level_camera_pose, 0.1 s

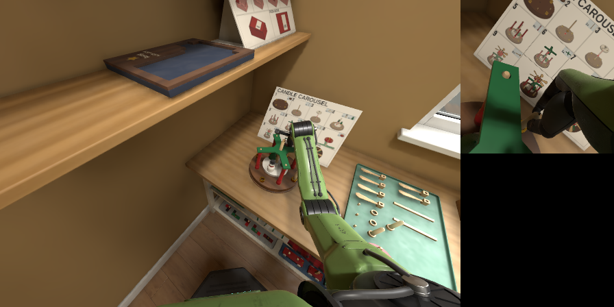R 296 545 543, 1 100 2, 46 -2 89, 3, tips 16 33 125, 16 58 126, 6 44 67, -10 41 60. Base. Camera 642, 0 73 68, 100 0 0
R574636386501600502546498589003t500500500i500500500m500500500r500500500 B500500500

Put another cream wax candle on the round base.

R574638386501600502546498589000t500506499i501494498
